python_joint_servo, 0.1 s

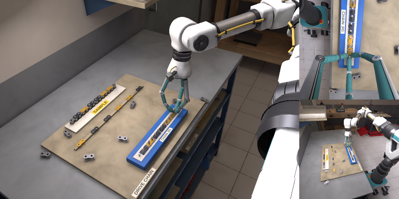R joints -29 102 36 138 103 -76 80, 412 -304 54, -1 16 -99, 89 -44 -8, 6, tips 0 -10 199, 10 6 200, -6 3 199. Torso joints 276. Base. Camera 104 314 694, 43 -63 -65, -84 -54 -3
arm.servo_j([-0.508, 1.783, 0.628, 2.405, 1.795, -1.329, 1.395])
arm.gripper.move(0.006)
arm.move_thumb(0.000, -0.010, 0.199)
arm.move_index(0.010, 0.006, 0.200)
arm.move_middle(-0.006, 0.003, 0.199)
torso.move(0.276)
base.move(0.000, 0.000, 0.000)

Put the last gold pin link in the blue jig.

arm.servo_j([-0.506, 1.780, 0.628, 2.404, 1.797, -1.333, 1.393])
arm.gripper.move(0.009)
arm.move_index(0.009, 0.006, 0.200)
arm.move_middle(-0.010, 0.005, 0.200)
